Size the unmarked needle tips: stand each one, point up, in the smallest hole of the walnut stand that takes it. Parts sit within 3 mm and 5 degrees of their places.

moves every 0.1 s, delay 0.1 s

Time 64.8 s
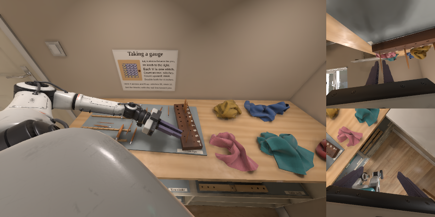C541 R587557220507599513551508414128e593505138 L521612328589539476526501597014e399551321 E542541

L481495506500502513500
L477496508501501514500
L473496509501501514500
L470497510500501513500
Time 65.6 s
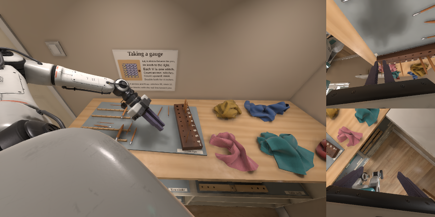C541 R587557220507599513551508414128e593505138 L498608336565571475525510596017e397527318 E542541

L460502514501500513500
L458502514501500514500
L457502515502499514500
L456503515502499514500
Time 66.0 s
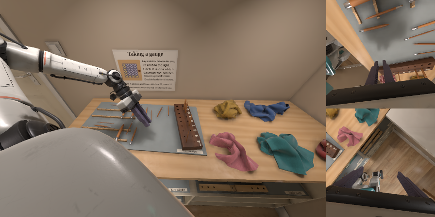C541 R587557220507599513551508414128e593505138 L480609343550584477523514596017e398516315 E542541

L456504516502499514500e503485495
L456505516503499513500
L456505516503499513500
L456505515503499514500
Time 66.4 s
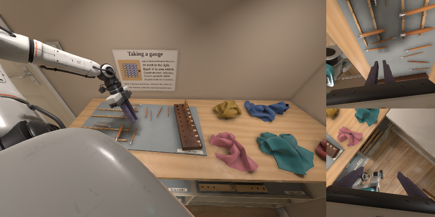C541 R587557220507599513551508414128e593505138 L463610349535592480518514597017e399508313 E542541

L457505515503499514500
L458506515503499514500
L460507514504499513500
L462507514504499513500
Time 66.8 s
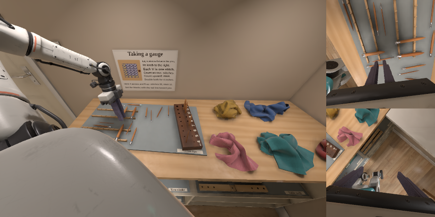C541 R587557220507599513551508414128e593505138 L441613356513598486514513598017e402503313 E542541

L464508513504499513500
L466508512505500513500
L469508511505500513500
L472508510505499513500
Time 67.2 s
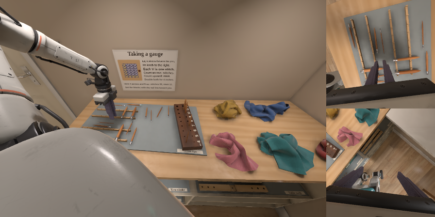C541 R587557220507599513551508414128e593505138 L426617362494600492511508599017e406500314 E542541

L475509509505499514500e514497510
L478509507505500513500
L483509505505500513500
L487508504505501512500
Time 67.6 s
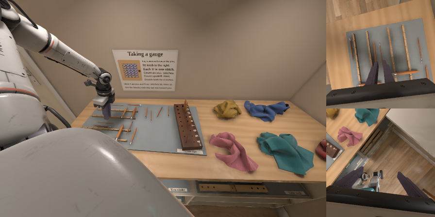C541 R587557220507599513551508414128e593505138 L415621365475597499509503600017e412499319 E542541

L492507503504501507500
L496506501
L497505501
L498504501
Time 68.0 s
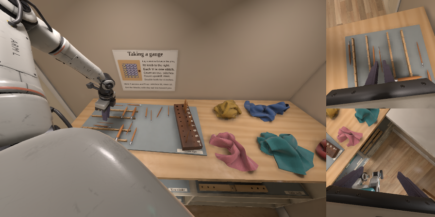C541 R587557220507599513551508414128e593505138 L412624366466594503509500600017e418499323 E542541

hold
hold
hold
L496512500
L492522500
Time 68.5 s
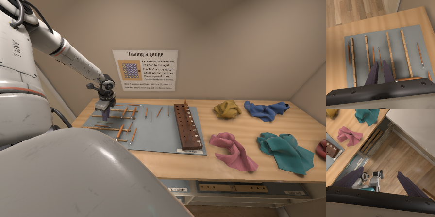C541 R587557220507599513551508414128e593505138 L412624366466594504509500600017e418500323 E542541

L492522500499499500500
L494516501
L496509500
L499504501
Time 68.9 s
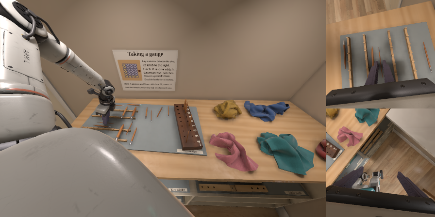C541 R587557220507599513551508414128e593505138 L408633366466594502508501600017e416507326 E542541

hold
L500501500
L500501500500500500483
hold
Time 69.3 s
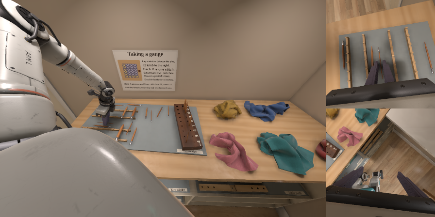C541 R587557220507599513551508414128e593505138 L408634367466594503508500600017e416508327 E542541

hold
hold
hold
hold
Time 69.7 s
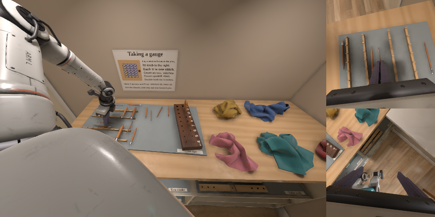C541 R587557220507599513551508414128e593505138 L408634367466594503508500600003e416508327 E542541

L500496499
L501491499500501500500
L504484500502503495500
L508480499504504490500
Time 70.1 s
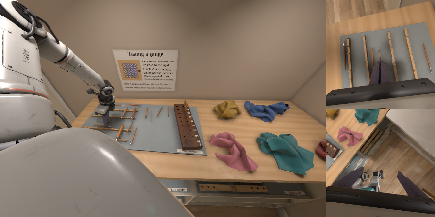C541 R587557220507599513551508414128e593505138 L409631366467594504510500600003e416506326 E542541

L513480498505505487500
L516481497505505487500
L520482497504505486500
L524483496503505486500
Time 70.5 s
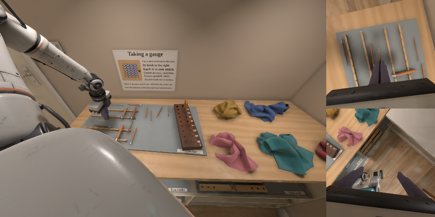C541 R587557220507599513551508414128e593505138 L414624366484598512515491598003e410497315 E542541

L527484495502505486500
L530484495502504485500
L533485494501504484500
L535486493500504485500
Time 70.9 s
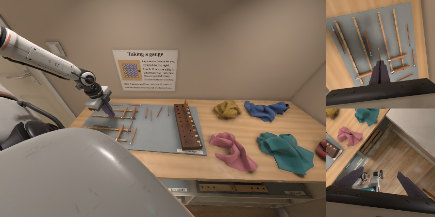C541 R587557220507599513551508414128e593505138 L425616364507598517519482597003e401496304 E542541

L538488493499504485500
L540488493499504485500
L541489492497504485500
L543489491496504485500
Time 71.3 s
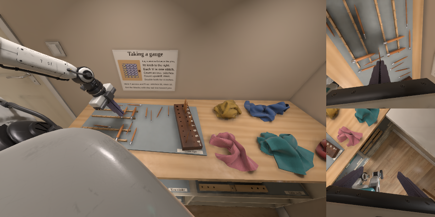C541 R587557220507599513551508414128e593505138 L444610360532594515521478595003e394500298 E542541

L544490491496504485500
L545491490495504485500e492524507
L546492490494505486500e495525512
L546492490493506487500e498526516
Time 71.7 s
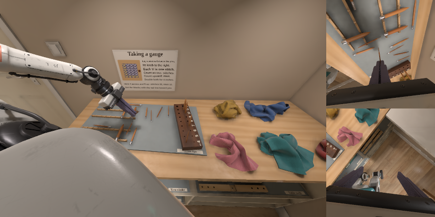C541 R587557220507599513551508414128e593505138 L464605356553585505522480596003e390509300 E542541

L546493489492507488500
L546495488492507488500
L546495488492507489500
L546496487492508490500
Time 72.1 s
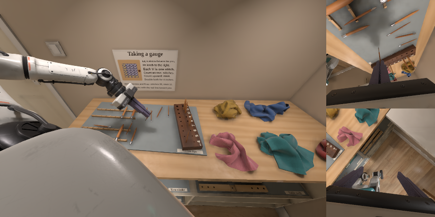C541 R587557220507599513551508414128e593505138 L481603352565575491528486595003e390520308 E542541

L545497487492509491500
L544498487492509491500
L543499487492510492500
L541499486492511492500
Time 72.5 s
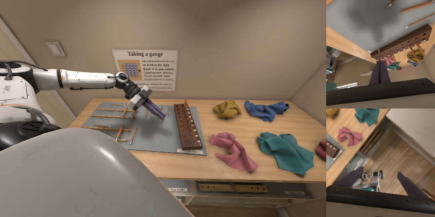C541 R587557220507599513551508414128e593505138 L504601345573561471541494591003e396536319 E542541

L539500486492511493500
L538501486493511493500
L536502485494512493500
L533503485494512494500e538528514
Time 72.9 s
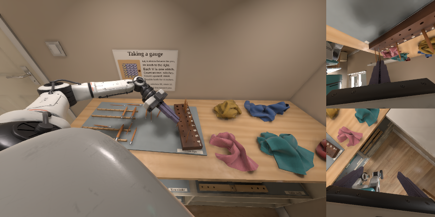C541 R587557220507599513551508414128e593505138 L521601339572548451557499582003e410556328 E542541

L530504485494512495500
L527505485495513495500
L524506484496512495500
L521506485497510496500
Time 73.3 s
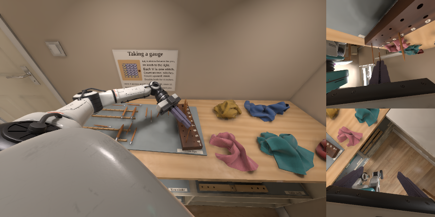C541 R587557220507599513551508414128e593505138 L533603333565539435570501571003e428567334 E542541

L515505487498506498500
L509505491
L504504496
L501504498
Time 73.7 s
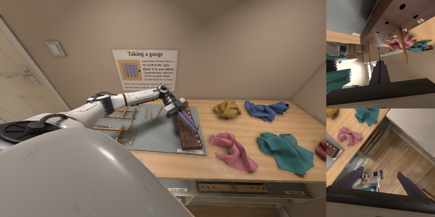C541 R587557220507599513551508414128e593505138 L540605327560534428577500564003e437572334 E542541

hold
L500501500
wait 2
L500504500501501500500
L501508499
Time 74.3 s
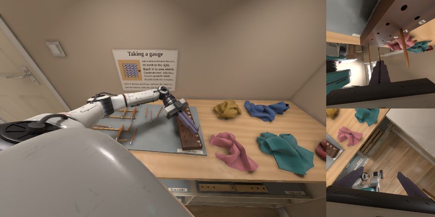C541 R587557220507599513551508414128e593505138 L540606327560534428577500564003e438572334 E542541

L501508499
L500506500
L499506500
L500507500
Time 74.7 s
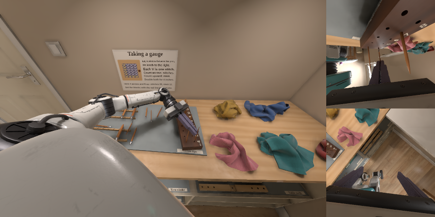C541 R587557220507599513551508414128e593505138 L540609327560535428577500563003e439574334 E542541

L500505500
hold
hold
hold
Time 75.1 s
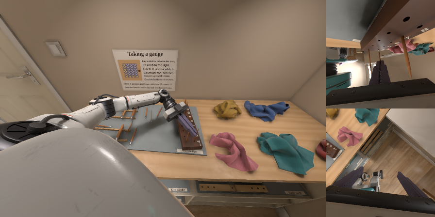C541 R587557220507599513551508414128e593505138 L540611327560535428577500563003e439574334 E542541

L500507500
L500513500
L500512500
L500507500500500501511
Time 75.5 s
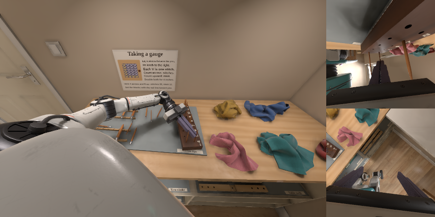C541 R587557220507599513551508414128e593505138 L540615327560535427577500563003e440575333 E542541

L500504500
hold
hold
hold
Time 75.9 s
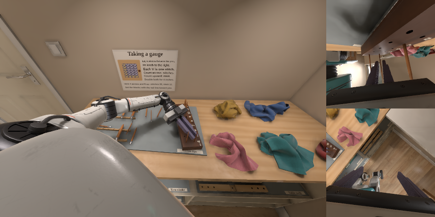C541 R587557220507599513551508414128e593505138 L540616327559535427577500563014e440576333 E542541

hold
L496498505
L492495510
L489492515
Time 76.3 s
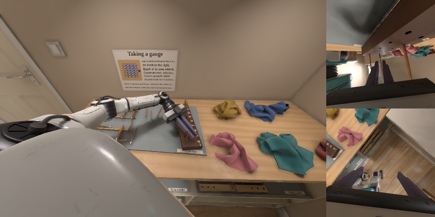C541 R587557220507599513551508414128e593505138 L539616328559535428577500563014e440576333 E542541

L487491516
L490492513503500500500
L494494509507501501500
L494493511511503502500
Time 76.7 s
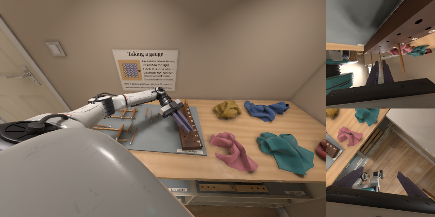C541 R587557220507599513551508414128e593505138 L534612334559538429577499563014e438573334 E542541

L492492515515505503504
L489493520516506504500
L488495524516506504500
L489497528516506504500
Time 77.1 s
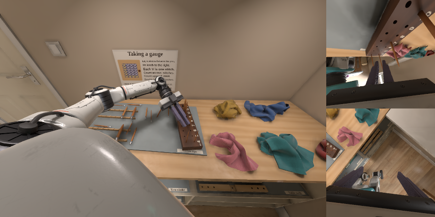C541 R587557220507599513551508414128e593505138 L530609342552555435582489556014e438566337 E542541

L488499531516507504500
L488501532516507504500
L487502534516507504500
L486503535516508505500
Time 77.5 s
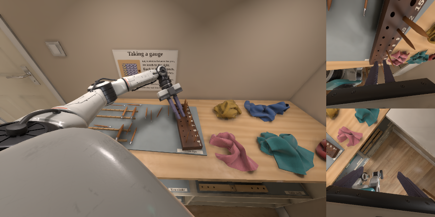C541 R587557220507599513551508414128e593505138 L525609355542573446588482544018e442560340 E542541

L487504536515508505500
L488506536515508505500
L488508535515509506500
L488509535515509506500
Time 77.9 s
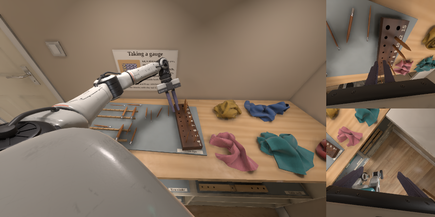C541 R587557220507599513551508414128e593505138 L519611371530586459594480528018e449555342 E542541

L489509533515508506500
L489511531515508507500
L490512529515508507500
L492512525514508507500
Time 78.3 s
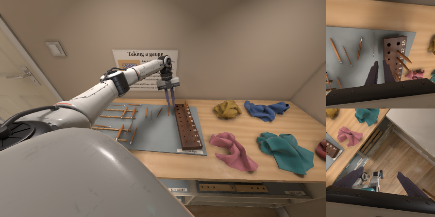C541 R587557220507599513551508414128e593505138 L514614384518595474598485513018e456551342 E542541

L493512522514508508500
L495514517514508509500
L497514512513508508500
L498512507508505505500
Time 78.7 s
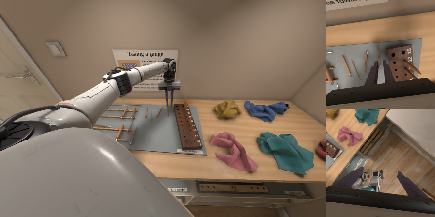C541 R587557220507599513551508414128e593505138 L511621394503600495600497496018e458551342 E542541

L498509504
L499507501
L500505500
hold
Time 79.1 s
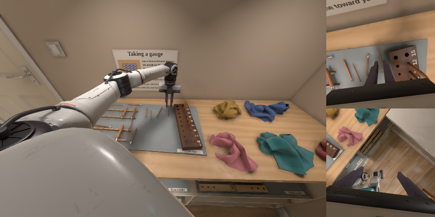C541 R587557220507599513551508414128e593505138 L510625395500600500600500494018e458552342 E542541

hold
hold
L500511500
L499522500501499500500
L499523500
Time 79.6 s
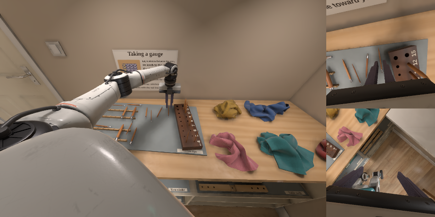C541 R587557220507599513551508414128e593505138 L511627396500600500600500494018e459553342 E542541

L500517501
L500511500
L500505500
L500502500
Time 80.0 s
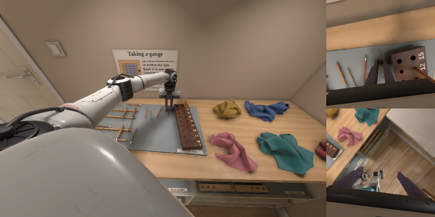C541 R587557220507599513551508414128e593505138 L510635395500600500600500495018e459557341 E542541

hold
L500501500500500500482
hold
hold
hold
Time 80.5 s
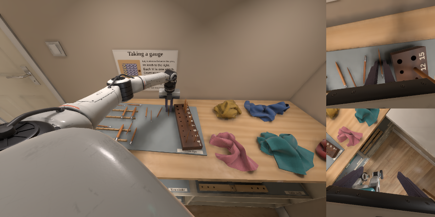C541 R587557220507599513551508414128e593505138 L510635396500600500600500494018e459557341 E542541

hold
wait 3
L500496500
L500491499500501499500
L501484498500504494500
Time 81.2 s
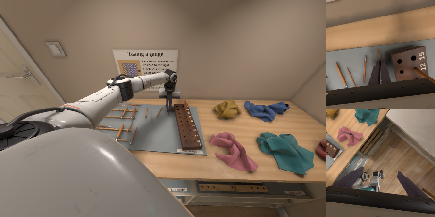C541 R587557220507599513551508414128e593505138 L510634395500600500600500494005e459556341 E542541

L501480497501507489500
L500480496501510486500
L501481494501511485500
L501481492502511486500
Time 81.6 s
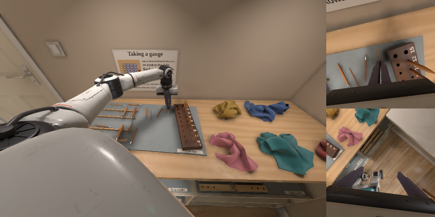C541 R587557220507599513551508414128e593505138 L511627394514599502598487484005e447555342 E542541

L501482491502512486500
L502483489502512487500
L502484488502512487500
L502485487503512487500
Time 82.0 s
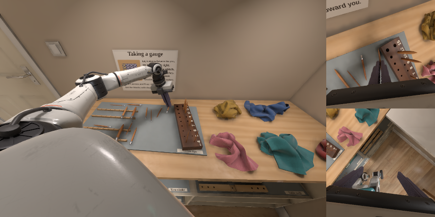C541 R587557220507599513551508414128e593505138 L511619390534594501589468467005e432554339 E542541

L502485487504512487500
L503486486504512487500
L504487485504513488500
L504488484505513488500
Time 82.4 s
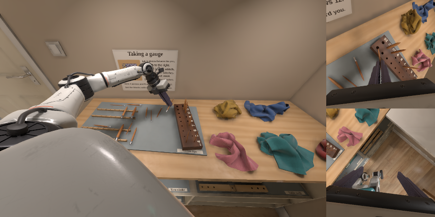C541 R587557220507599513551508414128e593505138 L512613385550587499575456451005e421553335 E542541

L504489483505513488500
L504490483506512488500
L505491483506512488500
L505492483507512489500
